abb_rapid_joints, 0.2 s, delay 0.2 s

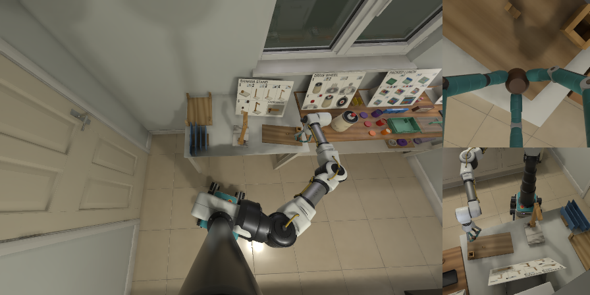R joints 77 39 -89 58 84 -77 86, 701 -399 71, 1 0 -100, 39 -92 0, 24, tips 0 -18 198, 17 10 199, -15 9 199. Torso joints 393. Base. Camera 46 10 1133, 34 12 -93, 33 -94 -1
MoveAbsJ [76.8,38.9,-88.7,57.9,84.3,-77.1,86.4], vmax, fine, tool0;
g_MoveTo 24.0;
Set_thumb [0.0,-17.5,198.5];
Set_index [17.2,10.2,199.0];
Set_middle [-15.4,8.9,199.1];
Set_torso [393.4];
Set_base [0.0,0.0,0.0];

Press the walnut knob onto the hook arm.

MoveAbsJ [77.9,39.5,-88.3,58.9,84.6,-78.6,86.7], vmax, fine, tool0;
g_MoveTo 9.3;
Set_thumb [0.0,-5.0,194.5];
Set_index [0.3,-0.3,192.7];
Set_middle [1.6,-1.4,192.8];
